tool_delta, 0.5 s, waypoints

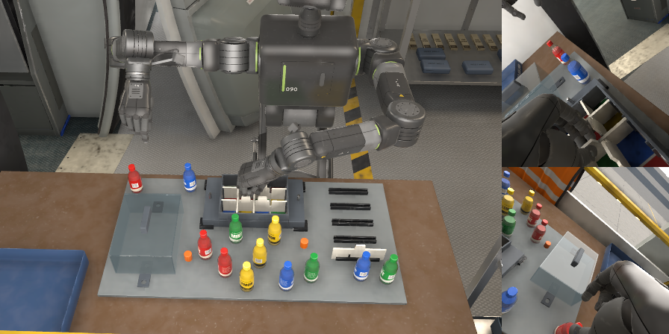R -266 873 946, 0 100 -6, -3 -6 -100, 20, tips 15 23 125, 15 71 125, 6 44 75, -10 40 66, -22 39 60. L 10 1013 868, -1 100 4, 98 2 -18, 1, tips 15 -38 124, 21 -55 125, 5 -53 124, -10 -40 66, -22 -39 59. Base. Camera 1087, 0 73 69, 100 0 0

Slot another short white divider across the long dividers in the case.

R500500499501500500499t501499500i500500500m500500500r500500500l501499501 L500500492500500497507t500504500i500496500m500496499r500500500l500500499 B500500500
